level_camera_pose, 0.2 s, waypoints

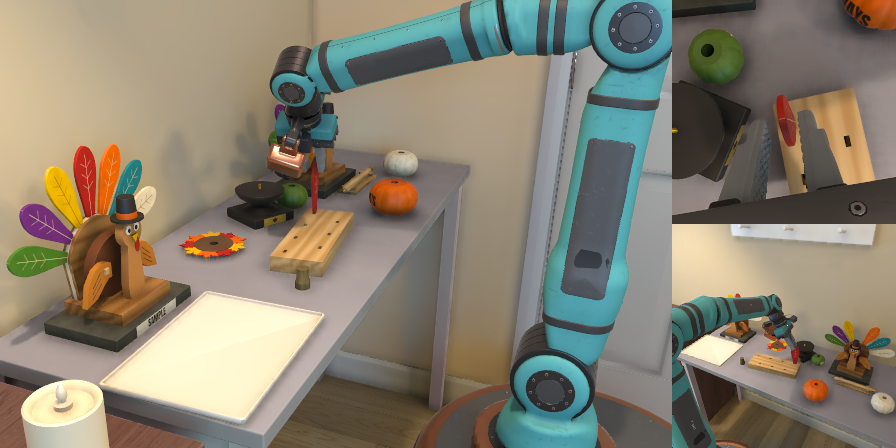R -37 417 1360, 12 87 48, 97 0 -24, 22. Base. Camera 556, 1 37 93, 100 -2 0
R491604590512587548597500476022 B500500500

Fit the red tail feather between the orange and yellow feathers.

R491609592
